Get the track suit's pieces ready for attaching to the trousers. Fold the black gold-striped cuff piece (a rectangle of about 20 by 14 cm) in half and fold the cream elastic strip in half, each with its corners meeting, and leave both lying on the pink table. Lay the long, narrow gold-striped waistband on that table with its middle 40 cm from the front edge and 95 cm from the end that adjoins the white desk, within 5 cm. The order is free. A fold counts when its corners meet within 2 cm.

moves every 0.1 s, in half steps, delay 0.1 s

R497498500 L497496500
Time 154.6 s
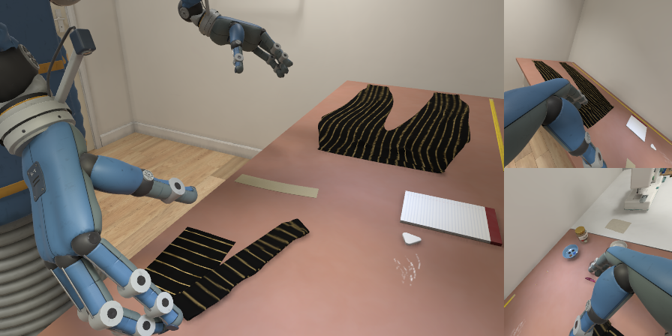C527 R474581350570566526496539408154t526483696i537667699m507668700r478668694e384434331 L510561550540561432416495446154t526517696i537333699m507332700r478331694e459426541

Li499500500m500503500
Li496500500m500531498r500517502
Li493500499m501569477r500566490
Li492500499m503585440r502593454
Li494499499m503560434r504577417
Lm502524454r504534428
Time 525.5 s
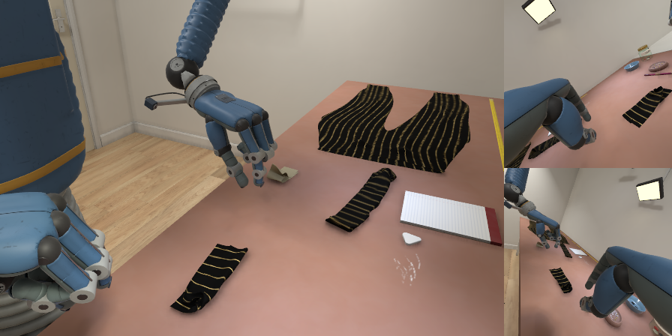C527 R443590342530591527589463527011t526549698i528601700m511570620r482565606e295516277 L499601434530592475428539558011t526451698i529399700m511430620r482435606e483471538

L474534369503478503500e517556321
L479536386504480507500
L485542407505484512500
L492548423506486516500
L495548439506488516500
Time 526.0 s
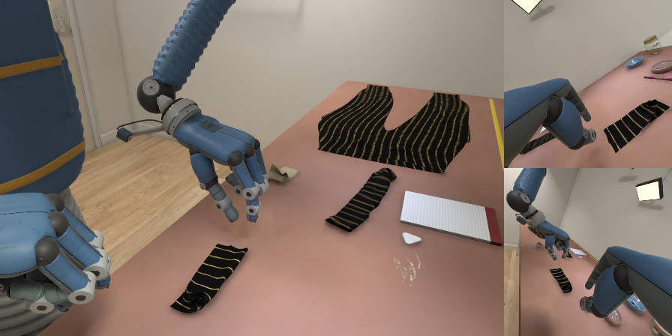C527 R443590342530591527589463527011t526549698i528601700m511570620r482565606e295516277 L495608412531594482420535548011t526451698i529399700m511430620r482435606e487480505

L498546450506490516500
L499532463505492512500
L499518479
hold
L499500499
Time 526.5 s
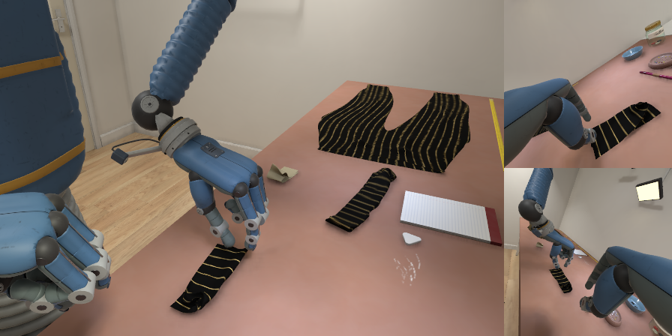C527 R443590342530591527589463527011t526549698i528601700m511570620r482565606e295516277 L494617401522597490413524543011t526451698i529399700m511430620r482435606e486483493

hold
hold
hold
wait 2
L501496504
hold
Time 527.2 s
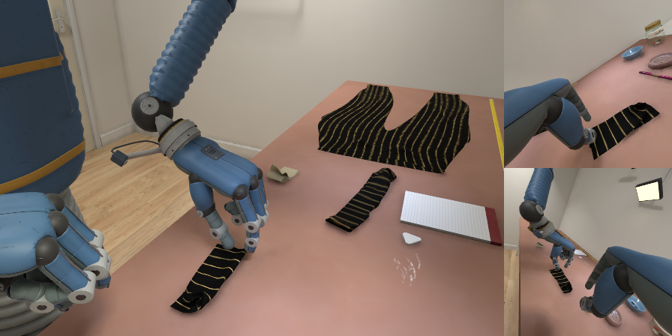C527 R443590342530591528589463527011t526549698i528601700m511570620r482565606e295516277 L494618400522597490413524542011t526451698i529399700m511430620r482435606e485484492

hold
L500506503
L500516503
L500520503
L501518501
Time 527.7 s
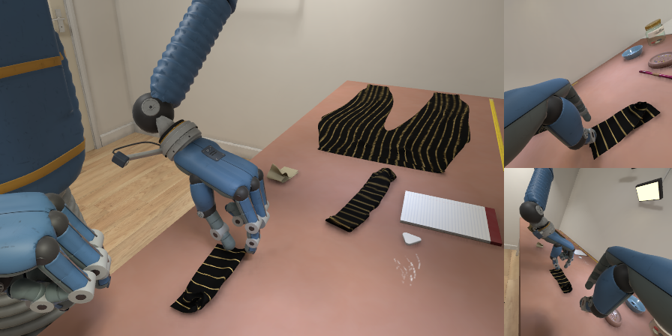C527 R443590342530591528589463527011t526549698i528601700m511570620r482565606e295516277 L494619400522597490413524543011t526451698i529399700m511430620r482435606e486484492

L504510499
L510504496
L516500494e501508501
L519500494
L514500495
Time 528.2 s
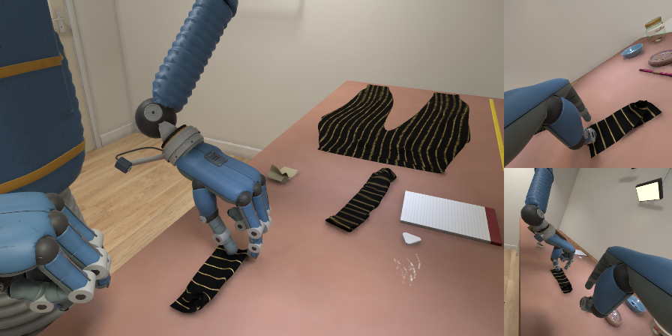C527 R442590342530591528589463527011t526549698i528601700m511570620r482565606e295516277 L496621400522597490413524543011t526451698i529399700m511430620r482435606e485486491

hold
hold
hold
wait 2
L497490506499500499500
L491480508497500494500
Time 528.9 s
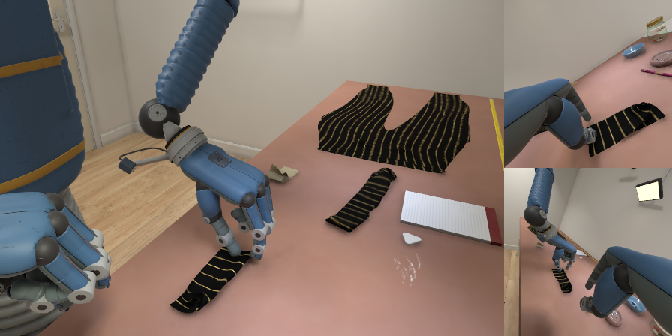C527 R443590342530591528589463527011t526549698i528601700m511570620r482565606e295516277 L497621399521597490413524543011t526451698i529399700m511430620r482435606e486486492

L480476516495500488500
L464480523492500486500
L454488529491500481500
L452496531491500481500
L462506524492500486500
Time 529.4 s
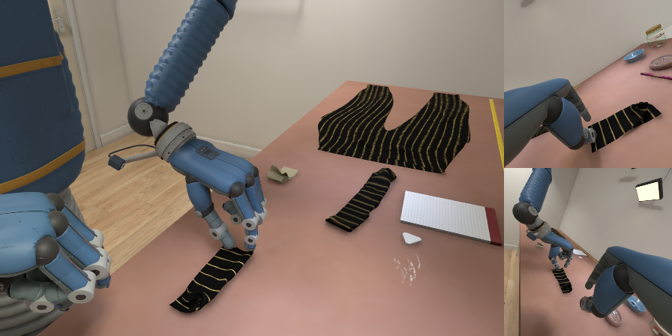C527 R443590342530591528589463527011t526549698i528601700m511570620r482565606e295516277 L493618402529595486415532541011t526451698i529399700m511430620r482435606e486487492

L477514516
L488518508
L499516501e500520494
L507510496e502512496
L513506493e501506499
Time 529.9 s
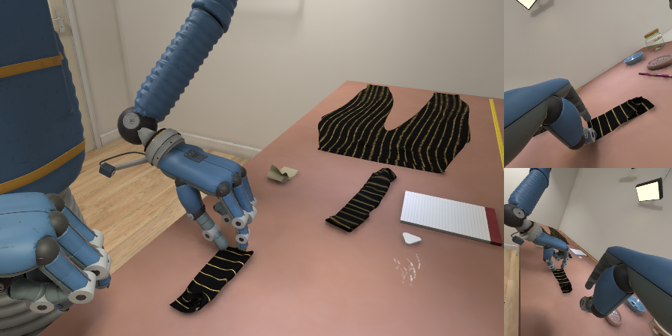C527 R443590342530591528589463527011t526549698i528601700m511570620r482565606e295516277 L490620404534593483417538540011t526451698i529399700m511430620r482435606e485493490

L519502494e500504500
L520502492
L517502495
hold
Lt500502501
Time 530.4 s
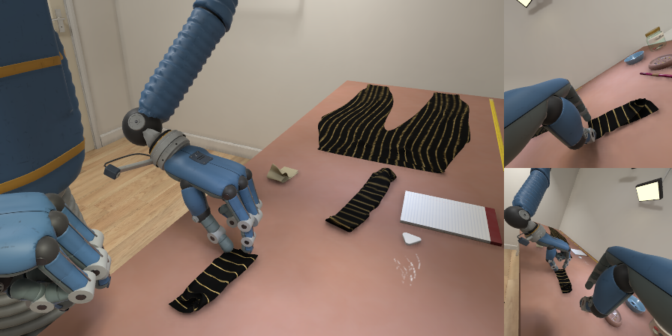C527 R443590342530591528589463527011t526549698i528601700m511570620r482565606e295516277 L492620402533593483416537541010t526450698i529399700m511430620r482435606e486493490

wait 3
Lt501502500
L503504503501500501500
L508504500507500510500t501503500
L511506498512500522500
L517506495516500529500t500503501
